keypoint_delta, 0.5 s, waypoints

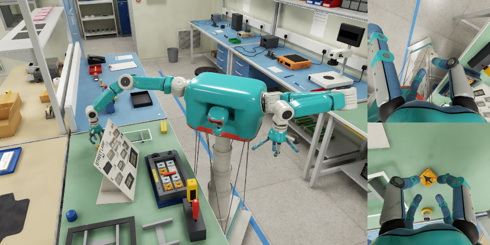R -588 1014 1430, -1 100 1, -72 -1 70, 48, tips 0 -31 123, 30 0 123, 0 30 123, -30 0 123. L 392 760 956, 0 100 1, -11 1 -99, 22, tips 0 18 123, 95 0 110, 0 -18 124, -96 0 108. Base. Camera 1071, -1 53 85, 100 3 0

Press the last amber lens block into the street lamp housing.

R503542499504501497497501503t500500500i500500500m500500500r500500500 L500500500499500496500500504t500499500i502500498m500500500r501500501 B500500500
